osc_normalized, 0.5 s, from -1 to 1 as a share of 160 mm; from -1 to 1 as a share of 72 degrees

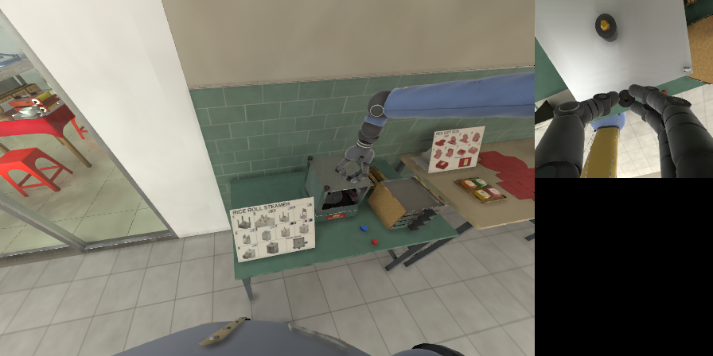R 786 -335 358, -1 1 -100, -17 -99 -1, 14, tips 0 -18 175, 15 17 177, -15 21 178. Base. Camera 139 0 974, 70 7 -72, 10 -100 0

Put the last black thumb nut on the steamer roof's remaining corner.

[0.073, -0.666, 0.003, 0.003, 0.000, 0.214, 1.00, 0.000, 0.000, 0.000, 0.000, 0.000, 0.000, 0.000, 0.000, 0.000, 0.000, 0.000, 0.000]
